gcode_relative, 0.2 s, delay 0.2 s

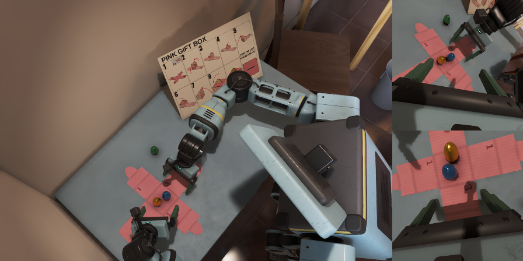R 592 25 25, 23 41 -88, 87 -49 1, 106. L 610 165 146, -3 -72 -69, -96 -17 22, 110. Base. Camera 401 377 1321, 11 -41 -91, -98 -19 -4

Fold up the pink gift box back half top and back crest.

T1 G91 G1 X1.0 Y-1.1 Z-5.1
